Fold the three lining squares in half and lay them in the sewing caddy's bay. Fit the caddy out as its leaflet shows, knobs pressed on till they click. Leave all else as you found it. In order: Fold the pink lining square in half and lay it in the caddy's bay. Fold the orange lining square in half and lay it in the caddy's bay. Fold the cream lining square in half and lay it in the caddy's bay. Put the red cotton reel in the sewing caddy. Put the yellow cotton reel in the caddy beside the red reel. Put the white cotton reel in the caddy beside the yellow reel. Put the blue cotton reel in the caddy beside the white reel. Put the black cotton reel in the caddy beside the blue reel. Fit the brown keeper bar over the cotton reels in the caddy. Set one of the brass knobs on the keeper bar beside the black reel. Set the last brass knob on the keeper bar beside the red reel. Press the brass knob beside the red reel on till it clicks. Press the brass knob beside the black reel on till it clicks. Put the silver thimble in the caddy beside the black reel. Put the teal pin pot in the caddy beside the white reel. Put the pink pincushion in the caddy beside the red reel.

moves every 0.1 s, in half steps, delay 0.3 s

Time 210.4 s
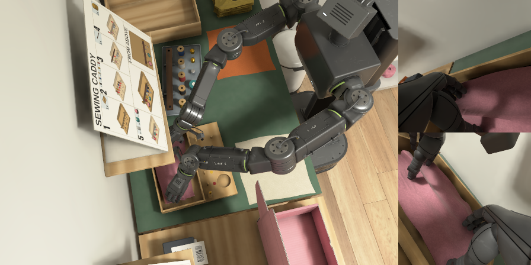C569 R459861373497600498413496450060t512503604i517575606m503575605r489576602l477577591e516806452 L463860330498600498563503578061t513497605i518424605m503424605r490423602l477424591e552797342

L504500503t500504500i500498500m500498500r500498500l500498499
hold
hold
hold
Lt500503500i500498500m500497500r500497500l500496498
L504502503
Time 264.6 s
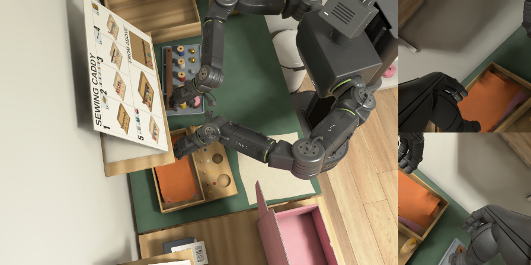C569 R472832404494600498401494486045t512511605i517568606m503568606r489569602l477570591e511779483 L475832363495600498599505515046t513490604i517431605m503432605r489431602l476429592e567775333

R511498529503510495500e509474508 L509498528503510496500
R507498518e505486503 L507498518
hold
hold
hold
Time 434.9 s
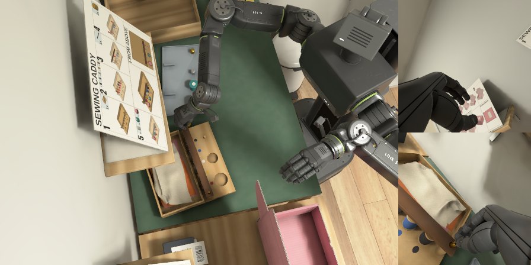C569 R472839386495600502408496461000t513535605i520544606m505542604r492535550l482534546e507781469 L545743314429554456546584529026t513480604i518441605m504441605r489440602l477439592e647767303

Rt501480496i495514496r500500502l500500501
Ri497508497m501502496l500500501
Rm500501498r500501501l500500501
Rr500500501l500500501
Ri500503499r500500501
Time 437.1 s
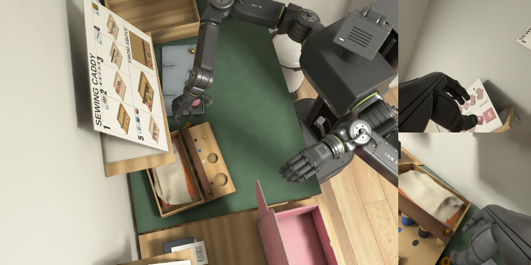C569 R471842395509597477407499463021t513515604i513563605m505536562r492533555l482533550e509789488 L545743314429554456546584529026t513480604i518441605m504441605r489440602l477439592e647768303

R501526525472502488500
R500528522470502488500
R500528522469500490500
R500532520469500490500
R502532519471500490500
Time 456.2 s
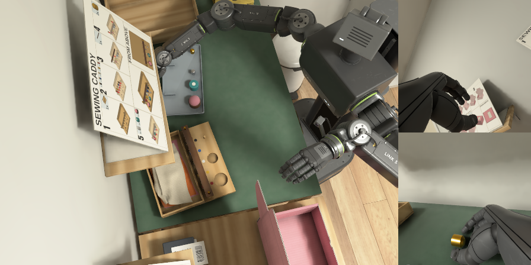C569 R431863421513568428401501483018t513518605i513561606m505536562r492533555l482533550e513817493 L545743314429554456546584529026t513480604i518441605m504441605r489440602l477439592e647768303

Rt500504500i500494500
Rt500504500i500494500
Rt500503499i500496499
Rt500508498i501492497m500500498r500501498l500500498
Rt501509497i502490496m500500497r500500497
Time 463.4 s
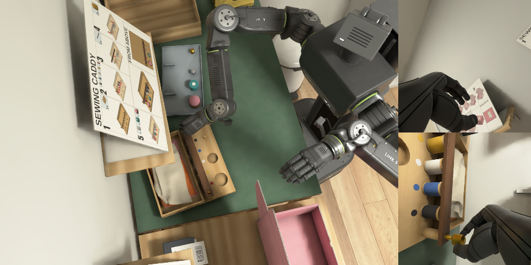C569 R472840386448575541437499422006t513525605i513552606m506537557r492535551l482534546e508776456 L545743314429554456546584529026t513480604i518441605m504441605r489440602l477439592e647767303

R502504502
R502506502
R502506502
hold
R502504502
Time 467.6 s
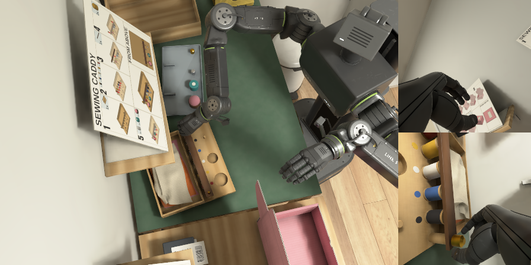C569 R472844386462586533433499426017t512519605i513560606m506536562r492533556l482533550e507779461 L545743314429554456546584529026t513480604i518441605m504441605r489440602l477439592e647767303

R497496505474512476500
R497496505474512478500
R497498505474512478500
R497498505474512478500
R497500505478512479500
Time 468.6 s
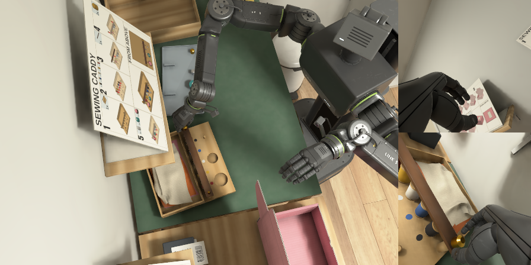C569 R471843387496600504421500438017t512519605i513560606m506536562r492533556l482533550e506785473 L545743314429554456546584529026t513480604i518441605m504441605r489440602l477439592e647767303

R502500502498500500500
hold
hold
hold
Rt500506500i500493500
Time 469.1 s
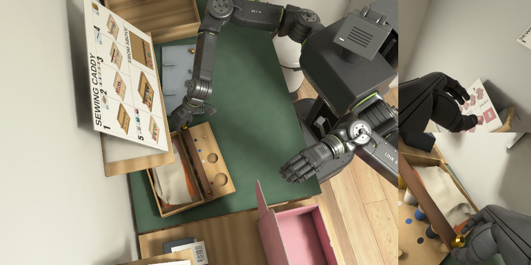C569 R471843387500600500420500440017t512519605i513560606m506536562r492533556l482533550e506785474 L545743314429554456546584529026t513480604i518441605m504441605r489440602l477439592e647767303

hold
R502498500i500493500
Rt500505500i500492500
Rt501500500i500492500
Rt501507498i502491497
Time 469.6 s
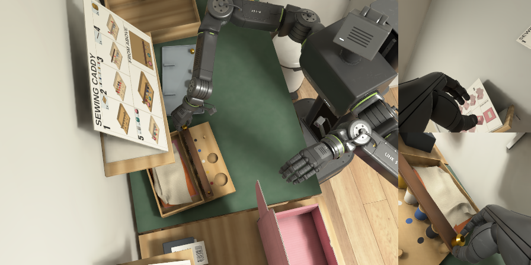C569 R471843387500600500420500440009t512524605i513554606m506536562r492533556l482533550e506785474 L545743314429554456546584529026t513480604i518441605m504441605r489440602l477439592e647767303

Rt502521492i504479490m500500498r500500498l501500498
Rt504534484i507469481m500500497
R504498503t505536481i507467479r500500497
Rt504531485i505470483m500500497l501500498
Rt503523491i504477489m500500497r500500497
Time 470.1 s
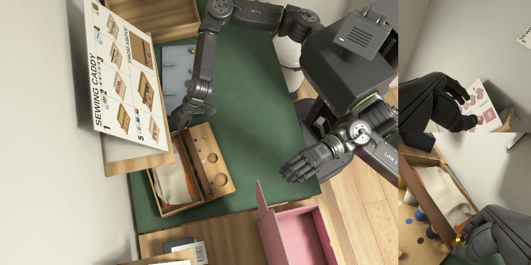C569 R471843387500600500420500440005t512526604i514550606m506536560r492533554l482533549e506785474 L545743314429554456546584529026t513480604i518441605m504441605r489440602l477439592e647767303

Rt503515495i503484493l500500498
Rm500500497r500500498l500500498
Rr500500498l500500498
Rt502515495m500500497r499500498
hold
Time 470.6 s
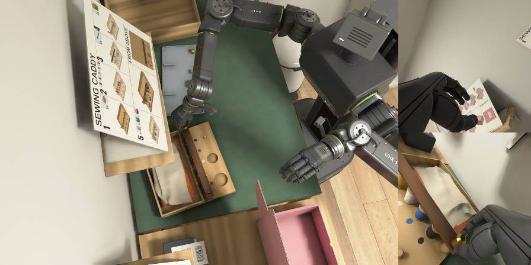C569 R471843387500600500420500440005t513526604i514551606m506536556r492533551l483533546e506785474 L545743314429554456546584529026t513480604i518441605m504441605r489440602l477439592e647767303

hold
Rm500501499r500501498l500501499
hold
R502500500
R502502500
hold
R502504502
hold
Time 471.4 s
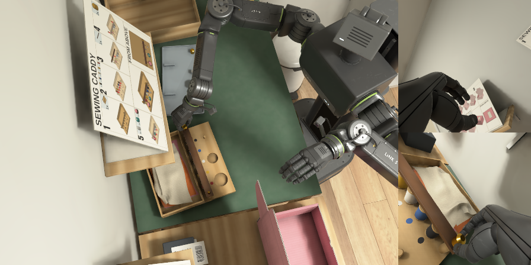C569 R471843387500600500420500440005t513526604i514551605m506537553r492534548l482534544e506785474 L545743314429554456546584529026t513480604i518441605m504441605r489440602l477439592e647767303

R502504502
R502504500t502518494i502482493r500501499l500501499
R502506500t503521492i503478491
Rt504524490i504475488
R502508502t504527488i506472486r500501500
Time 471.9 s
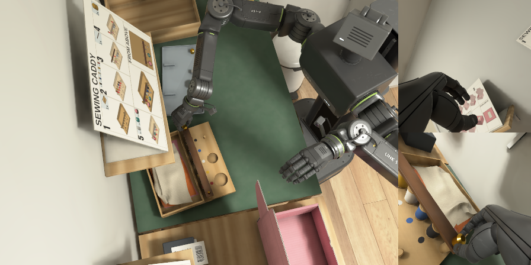C569 R471844387500600500420500440005t513526604i514551605m506537553r492534548l482534544e506786474 L545743314429554456546584529026t513480604i518441605m504441605r489440602l477439592e647767303

R502510502t505530485i507470483
Rt505533483i507467480
Rr499501500
hold
hold
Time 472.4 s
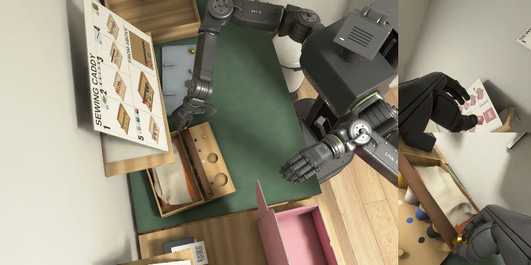C569 R471844387500600499420499440004t513527604i513551605m506537553r492535547l482535543e506786474 L545743314429554456546584529026t513480604i518441605m504441605r489440602l477439592e647767303

R502510502t507540475i510460471
Rt507541472i510459468
R500512502t507541472
R500514500
hold
R498514500t507539474i511457467
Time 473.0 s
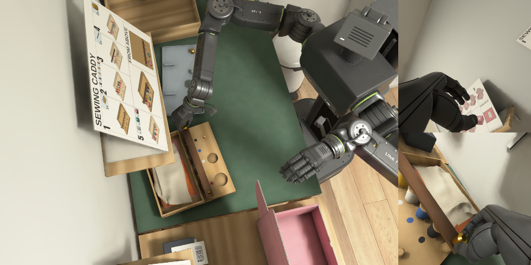C569 R471844387500600499420499440003t513528603i513551605m506537553r491536547l482535543e506786474 L545743314429554456546584529026t513480604i518441605m504441605r489440602l477439592e647767303

R498516500
hold
R498516500
R498518500
hold
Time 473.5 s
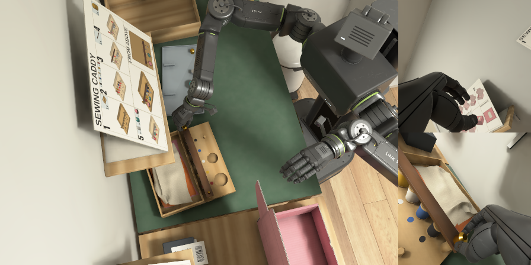C569 R471845387499600499420499440003t513529603i513552604m506537553r491536547l482535543e506786474 L545743314429554456546584529026t513480604i518441605m504441605r489440602l477439592e647767303

R498520500
hold
R498520500t507540473i511458470
hold
hold
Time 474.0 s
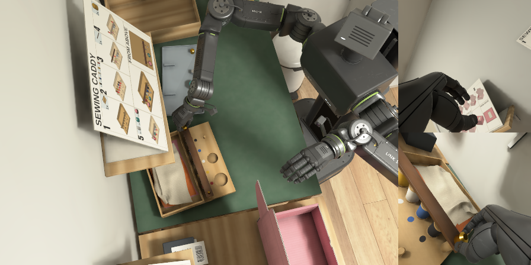C569 R471845387499600499420499440003t513529603i513552604m506537553r491536547l482535543e506787474 L545743314429554456546584529026t513480604i518441605m504441605r489440602l477439592e647767303

R498520500t508544465i512454461
R500522500t509545463i513454459
R500524502i513453459
hold
R498524500
R496526499t509542465
R496528501i513451460
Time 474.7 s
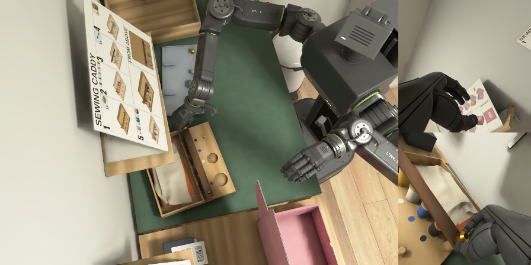C569 R472845387499600499420499440002t512531602i513554603m506537553r491536547l482535543e506787474 L546743315429554456546584529026t513480604i518441605m504441605r489440602l477439592e647767303

R498528502
R498530502
hold
R498532502
hold
R498534502
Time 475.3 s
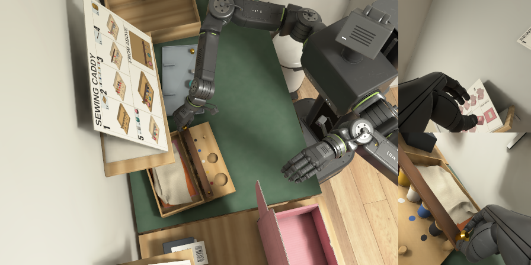C569 R472846387498600498420498440001t512533601i513555603m506537553r491536547l482535543e506787475 L546743315429554456545584529026t513480604i518441605m504441605r489440602l477439592e647767303

hold
R497536504
hold
R495538503
R494504499500500498500
hold
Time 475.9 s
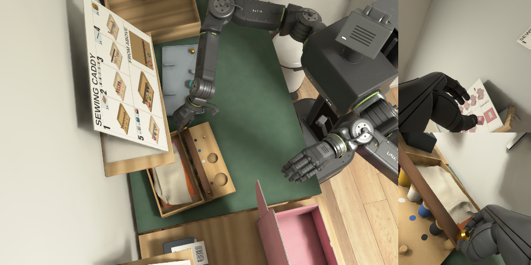C569 R472846388498600498420497440001t512534601i513557603m506537553r491536547l482535543e506787475 L546743315429554456545584529026t513480604i518441605m504441605r489440602l477439592e647767303

Rt509538468
hold
hold
hold
R500500500500500500500
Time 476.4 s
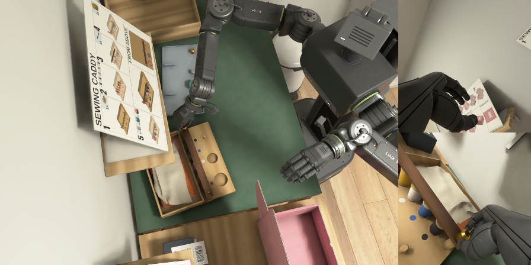C569 R472846388498600497420497439000t512535601i512558603m506537553r491536547l482535543e506787476 L545743314429554456546584529026t513480604i518441605m504441605r489440602l477439592e647767303

hold
hold
hold
Rt508536470i514446458
Ri515445457
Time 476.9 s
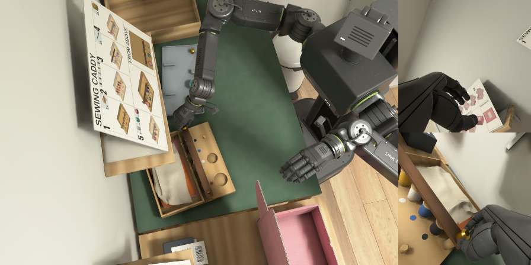C569 R472845388498600498420497439000t513536600i512559604m506537553r491536547l482535543e506787476 L545743314429554456546584529026t513480604i518441605m504441605r489440602l477439592e647767303

R502498500t507534471i515444456
hold
Rt506533472i515443455
hold
Rt503524484i510452474
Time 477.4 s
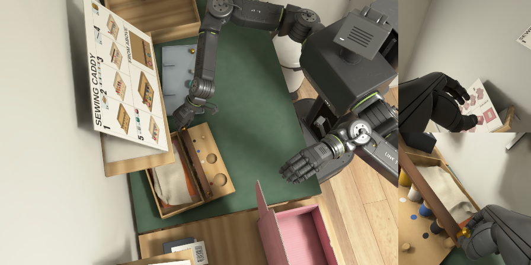C569 R472845388498600498420497439000t514539599i512562604m506537553r491536547l482535543e506787476 L545743314429554456546584529026t513480604i518441605m504441605r489440602l477439592e647767303

Rt501506497i504477494
R502500502t500499500i500501500
Rt500500499
Rt500501499i499504500
Rt500500499i500503500
Rt499488502i500505500m500499504r500498502l500500502
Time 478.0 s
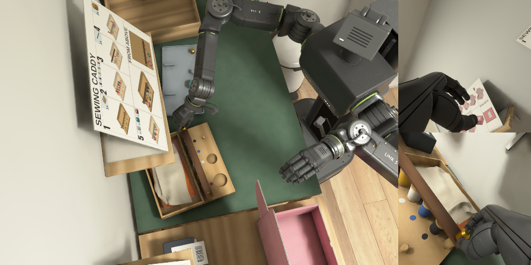C569 R472845387498600498420497439002t513535601i512561605m506537553r491536547l482535543e506787476 L545743314429554456546584529026t513480604i518441605m504441605r489440602l477439592e647767303

Rt499480504i500505501m500500505r500498503l500499503
Ri500503501m500500506r500499506l501498505
Rt500490502i501499500m499500505r500499505l500499503
Ri501497500m499500504l500500503
Ri501496500m500500503r500500502l500500502
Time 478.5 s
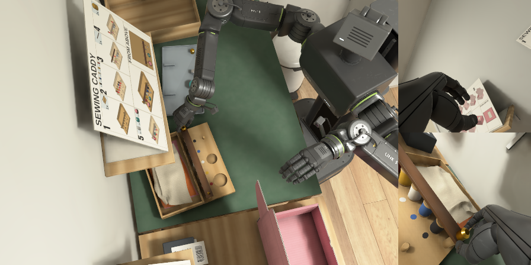C569 R472845388498600498420497439017t513523603i512569605m506537557r491534550l482534545e506787476 L545743314429554456546584529026t513480604i518441605m504441605r489440602l477439592e647767303

Ri500496500m500500502r500500502
Ri500496500
Rl501500501
hold
hold
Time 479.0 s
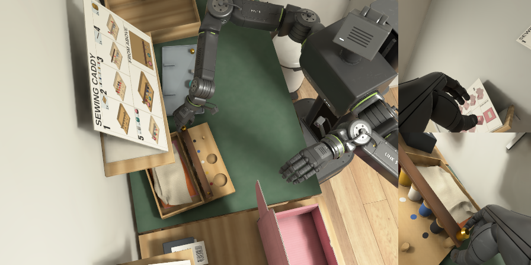C569 R472845388498600498420497439021t513517604i513564605m505537562r491534555l482533549e506787476 L545743314429554456546584529026t513480604i518441605m504441605r489440602l477439592e647767303

R498494500
R495486497500502500500
R492470500502506498500
R490454508505512497500t500499500
R494454529505518497500
R499470553502524498500
